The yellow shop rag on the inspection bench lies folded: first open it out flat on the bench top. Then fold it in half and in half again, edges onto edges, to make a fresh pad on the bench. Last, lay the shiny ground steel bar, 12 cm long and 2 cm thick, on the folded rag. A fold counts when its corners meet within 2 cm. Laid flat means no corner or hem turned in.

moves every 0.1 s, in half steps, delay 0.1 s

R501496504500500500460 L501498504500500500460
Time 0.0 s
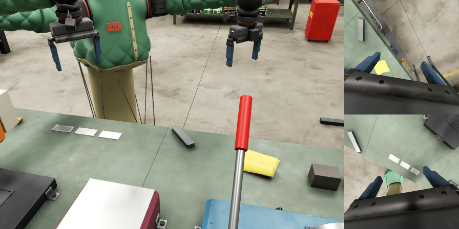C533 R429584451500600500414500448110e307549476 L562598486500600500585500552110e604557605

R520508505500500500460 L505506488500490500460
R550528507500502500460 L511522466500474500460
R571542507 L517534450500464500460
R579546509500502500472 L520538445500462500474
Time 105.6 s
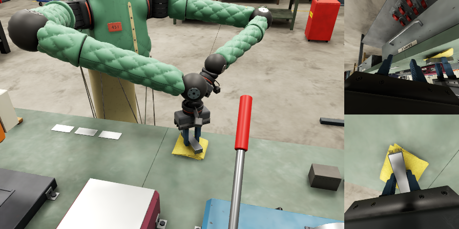C533 R515654444500600500407500463030e396556457 L513651493446570453536470412058e610594624

R456466500500504500500e472492497 L511488487474510480500
R440486500500508500500e463496496 L510488485474510480500
R435496499500508500500e455506494 L510488485476512482500
R434498502502508499500e453508494 L510488485476512480500
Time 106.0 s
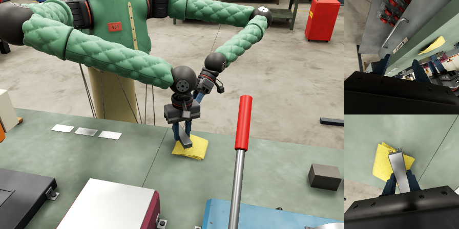C533 R504649444500600500405500468030e384552457 L517649489452567443521446418060e611594626

R434498502502508499500e453504496 L510490485474510480500
R434496500500508500500e456504498 L508490485474512480500
R434496502500508500500e454506498 L509490479474512482500
R437498503500508500500e452508499 L507490471474510482500
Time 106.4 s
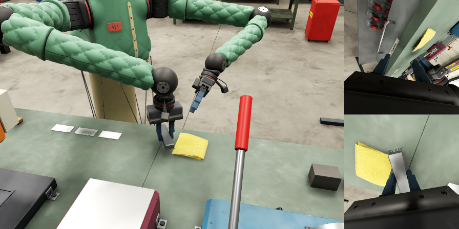C533 R491650444500600500404500473030e374551456 L519647486455562436507431428060e611594627

R434498502500508500500e454508500 L502494454474510482500
R440498500500508500500e459508501 L494498441476510482500e487512447
R463496500e481508499 L491502436476510482500e485514440
Re504506499 L491502436476510482500e484516444
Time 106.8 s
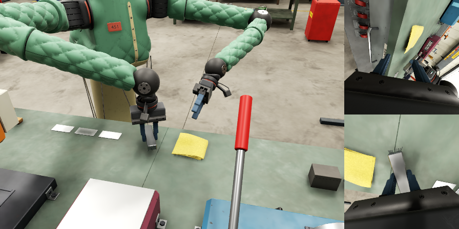C533 R478651445500600500402500479030e360550457 L519647475457555428492419442060e610596621

R499494502 L492502436474510482500
L492500442477510486500
R499492502 L495498466487506491500
hold
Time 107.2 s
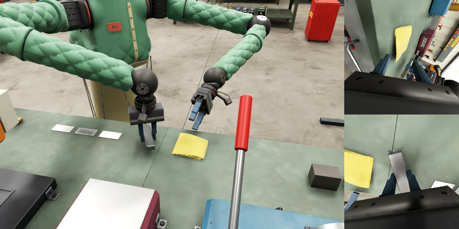C533 R478651445500600500402500479030e359550458 L517648461457547423478412458060e606600611

hold
hold
hold
hold
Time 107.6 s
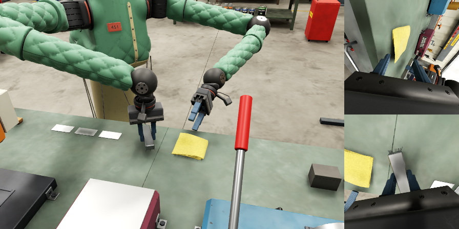C533 R477650445500600500402500479030e359550458 L517648461458547423477412459060e606601610

hold
R500494500 L501498504
hold
hold
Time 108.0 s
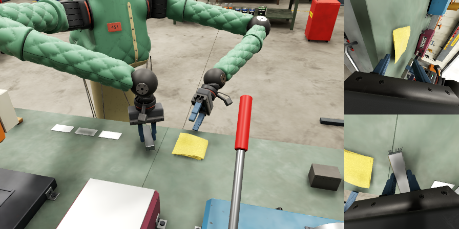C533 R478651444500600500402500479030e359550458 L518648461458547423477412459060e606601610

L497498503
hold
L489500499
L474504495
L462508490e483522463
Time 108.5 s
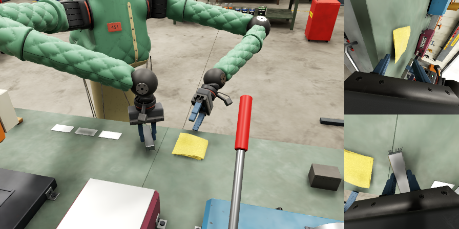C533 R478651444500600500402500479030e359550458 L517648461458547423478412459060e606601610

L461508486e483518461
L469506484e483516463
L476502482e483510463
L486498481e486502466
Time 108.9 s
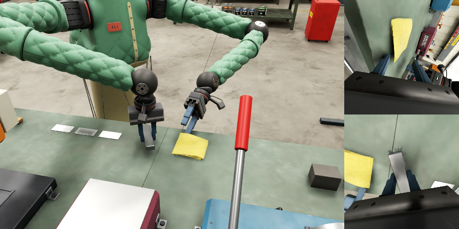C533 R478651444500600500402500479030e359550457 L509651457458547423477412459060e602607603

L488496478e486498464
L493492481e489494470
L498482484e492486473
L500476484e492480471
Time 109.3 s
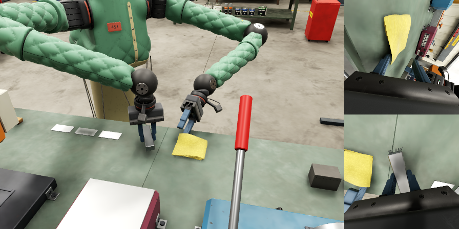C533 R478651444500600500402500479030e359550458 L507650453458547423477412459060e600607600

L502472485e495474476
L504468486e495470476
L506466490e496468478
L504474493e497472482
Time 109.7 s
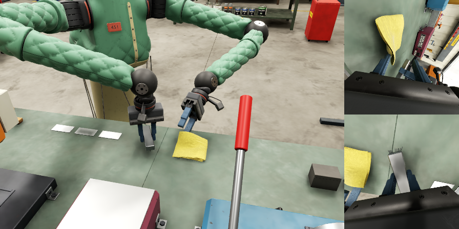C533 R478651444500600500402500479030e359550458 L508645449458547423477412459060e600602596

hold
L501496502
hold
hold
hold
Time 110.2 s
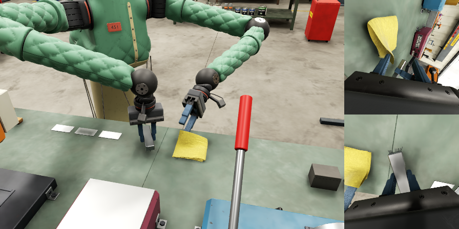C533 R478651444500600500402500479030e359550458 L509642447458547423477412459060e600599595

hold
L497496505
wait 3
L505502519
L514506534
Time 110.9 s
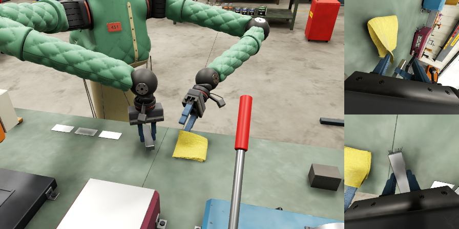C533 R478651444500600500402500479030e359550458 L509642448458547423477412459060e601600597

L519510538
R501492504 L520510536e511494524
L525516530e510490522
L525520524e506494515
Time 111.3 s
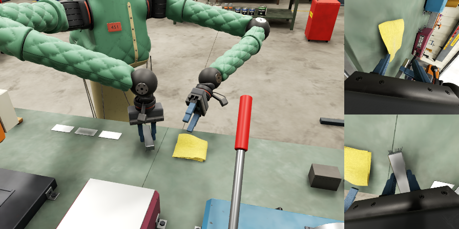C533 R478651444500600500402500479030e359550458 L513644454458547423478412459060e603600603

L525522516e505496511
L522522513e504494505
L513514509
hold
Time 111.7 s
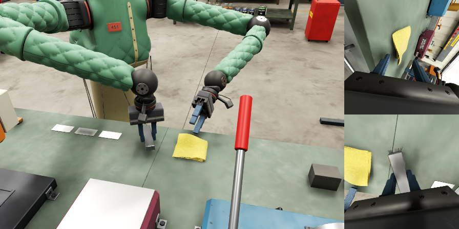C533 R478651444500600500402500479030e359550458 L519650458458547423478412459060e605600608

hold
L497496503
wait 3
L496496501
hold
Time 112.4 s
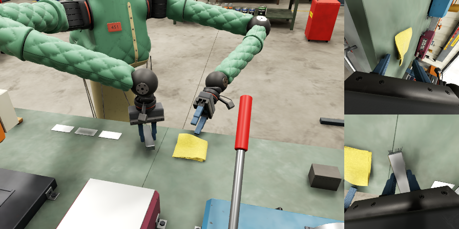C533 R478651445500600500402500479030e359550458 L519650458458547423477412459060e605600608

hold
hold
L492500492499494498500
L486500479499488498500
L485502475500486500500
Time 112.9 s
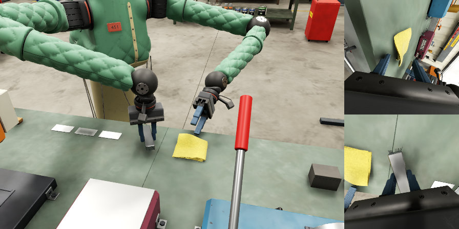C533 R478651445500600500402500479030e359550458 L518650456460547421478412458060e603606606

L487500475498486501500
R499494502 L490498478498492501500e481526470
L490498480e487502468
L490496480
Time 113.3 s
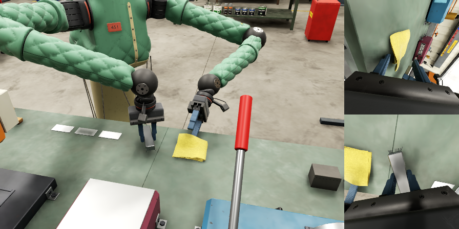C533 R478651444500600500402500479030e359550457 L516650451466547419481412457060e601612603

L491498482
L492494486
L493494490
L496494495
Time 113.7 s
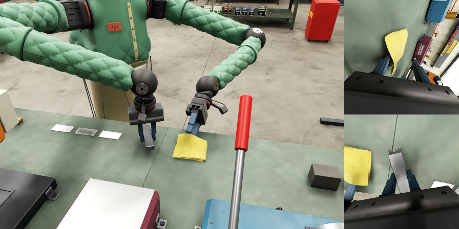C533 R478651444500600500402500479030e359550458 L514650446466547418481412457060e599612599

hold
hold
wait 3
L501498504
hold
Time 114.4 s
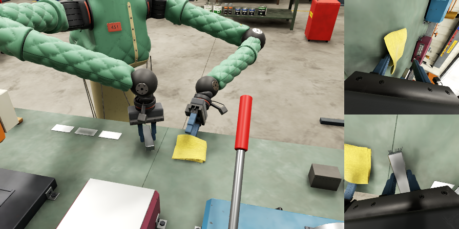C533 R478651444500600500402500479030e359550458 L514650445466547418481412457060e598613598

hold
hold
L499496504500500500460
L499496504500500500460
L501498502500500500460
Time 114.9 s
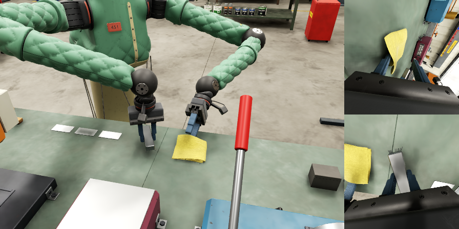C533 R478651444500600500402500479030e359550458 L514650446466547418481412457046e598613598

L501498502500500500464
hold
hold
hold
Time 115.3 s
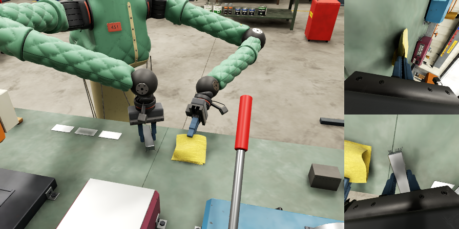C533 R478651444500600500402500479030e359550458 L514650445466547418481412457003e598612598

hold
hold
L502502516
L506506529
L510508535e507500519
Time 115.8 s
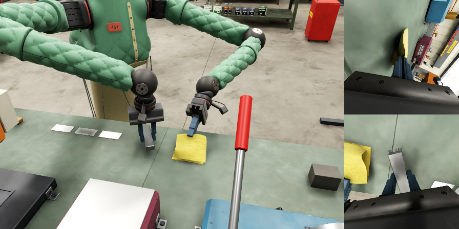C533 R478651444500600500402500479030e359550458 L515651447466547418481412457003e599613599

L510506535e507498519
L511504539500498500500e506506523
L512504542500496500500e509510531
L510502545501494502500e507512531
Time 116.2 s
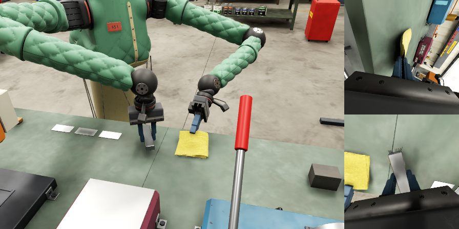C533 R478651445500600500402500479030e359550458 L517653456467547418482412457003e602615608

L512502544501494502500
L511502547500494500500
L510502545500496500500
L509502541500496500500
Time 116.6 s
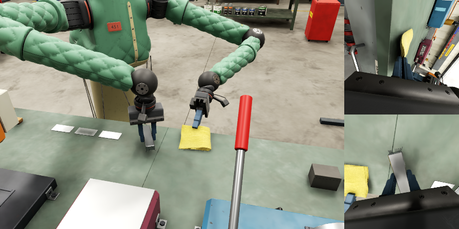C533 R478651445500600500402500479030e359550457 L520654466471547417485412456003e604619618

L508502535
L505500532e507494519
L504500530
L503500518
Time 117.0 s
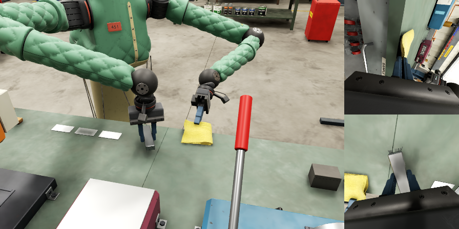C533 R478651445500600500402500479030e359550457 L522654473472546416485411456003e605619625

hold
hold
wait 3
L496496501
hold
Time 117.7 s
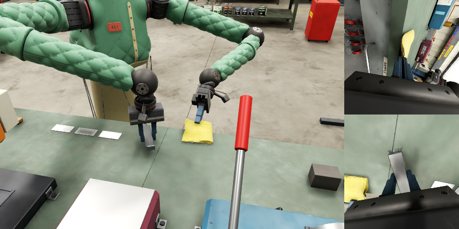C533 R478651445500600500402500479030e359550457 L523654473471546416485411456003e606619626

hold
hold
L499498502502500499540
L499498502502500499540
L499498502500500500540
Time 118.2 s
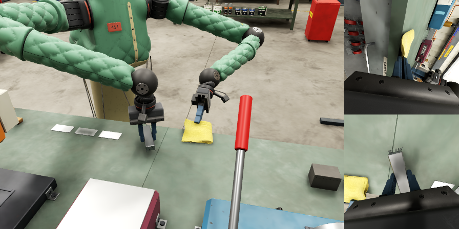C533 R478651445500600500402500479030e359550458 L522654473472547416485412455003e605619625

L499498502500500500540
L499496502500500500538
hold
hold
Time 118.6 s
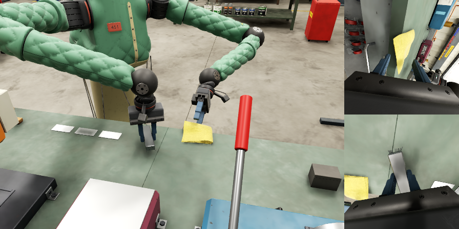C533 R478651445500600500402500479030e359550458 L522654473472547417485412455070e606619625

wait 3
L499500498
L499504490
L500506485
L501506483
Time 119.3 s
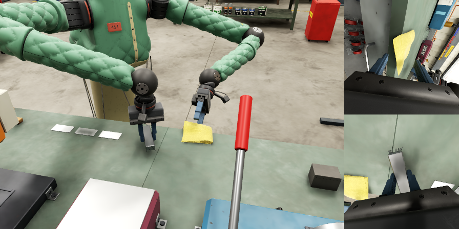C533 R478651445500600500402500479030e359550457 L522655472472547417485412455070e605619624

L501504487
hold
hold
hold
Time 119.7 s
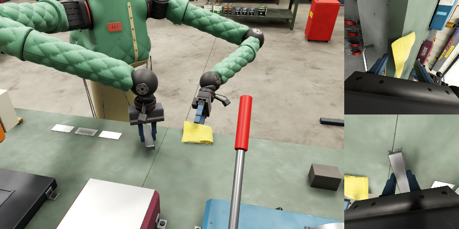C533 R478651445500600500402500479030e359550457 L523656469472547417485412455070e604620622

hold
L508498500
L515496500
L511496501
hold
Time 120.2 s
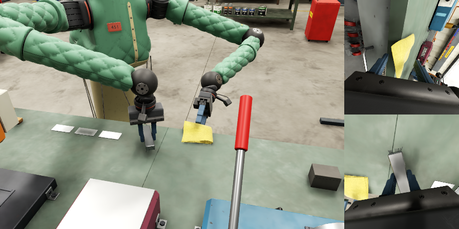C533 R478651445500600500402500479030e359550457 L524656469472547416485412455070e605619623

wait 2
L496498501500500500460
L498498501500500500460
L499496502500500500460e499494490
L499496502500500500460e499494490
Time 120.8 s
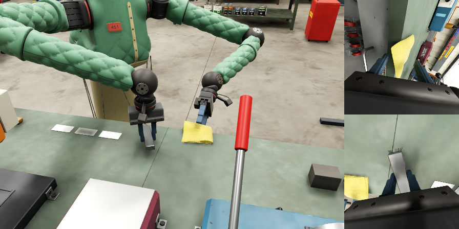C533 R478651445500600500402500479030e359550458 L525656469472547417485412455067e605619623

L499498502500500500460e499496490
L499498502500500500470e499498490
Le500498492
hold
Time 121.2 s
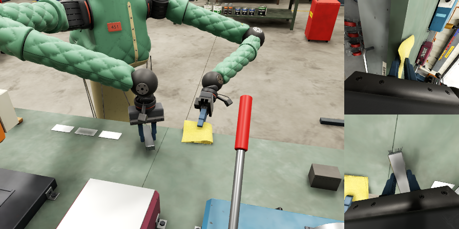C533 R478651445500600500402500479030e359550457 L525656469472547417485412455006e605618623

hold
hold
hold
L499480502
L499458502e504474486
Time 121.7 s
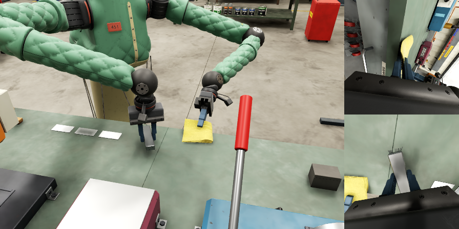C533 R478651445500600500402500479030e359550457 L525655469471547416485412456005e605618623

L498448501e505466482
L498444499e505464480
L499442496509500495500e508440469
L500440492519500493500e505422451
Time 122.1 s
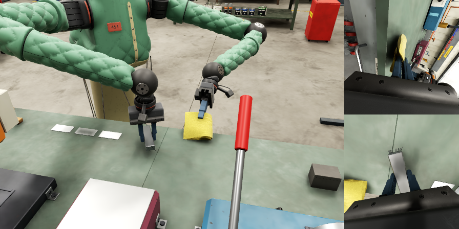C533 R478651445500600500402500479030e359550457 L525643468472549418484413453004e607609620

L500436484525500491500e502412441
L498442480525500493500e495420437
L497450468521500494500
L495460452515500494500
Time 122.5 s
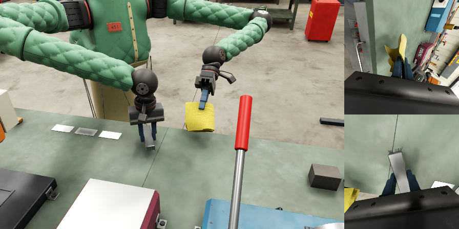C533 R478651445500600500402500479030e359550457 L525631462475564427480423439004e607591609

L493476438
L491488432502500499500e471494425
L490492428
L490492426
